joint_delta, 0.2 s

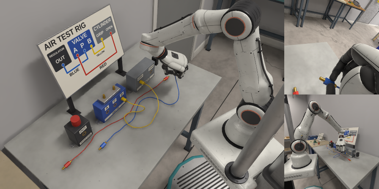R joints -23 21 108 -59 98 127, 506 45 99, 10 -10 -99, -49 -87 4, 0, tips 25 51 155, 26 79 157, 9 63 93, -14 60 82, -31 58 75. Torso joints 530. Base. Camera -209 670 957, 58 -34 -74, -51 -86 0

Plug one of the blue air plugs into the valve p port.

R402469548484494512500t502518491i503483490m500500498r500501498l501500500 B500500500
